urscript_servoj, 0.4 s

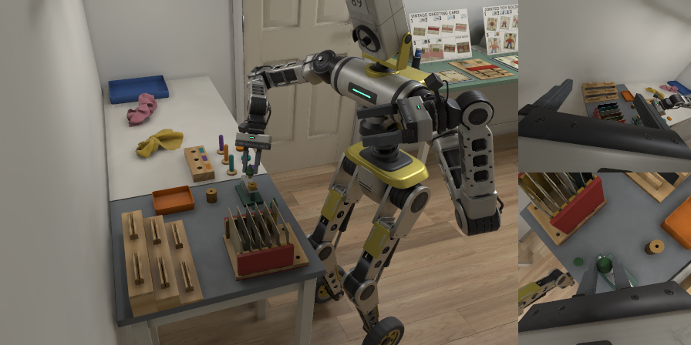R joints 42 62 -55 129 -120 67 17, 402 -171 131, 36 34 -87, 69 -73 0, 26. L joints 38 53 25 121 -86 86 1, 407 299 499, 76 -61 -23, -62 -78 1, 110. Torso joints 424. Base. Camera 1029 857 919, -45 -70 -55, -84 54 0
servoj([0.7369, 1.0884, -0.9628, 2.2456, -2.0908, 1.1626, 0.2904]) # right
rq_move(194) # right
servoj([0.6652, 0.9240, 0.4429, 2.1186, -1.5082, 1.4974, 0.0156]) # left
rq_move(0) # left
set_torso([0.424])
set_base([0.000, 0.000, 0.0000])

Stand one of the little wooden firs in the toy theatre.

servoj([0.7071, 0.7570, -1.0928, 2.3267, -2.4585, 1.4241, 0.6709]) # right
rq_move(218) # right
servoj([0.6647, 0.9238, 0.4437, 2.1182, -1.5080, 1.4976, 0.0149]) # left
set_base([0.000, 0.000, 0.0002])
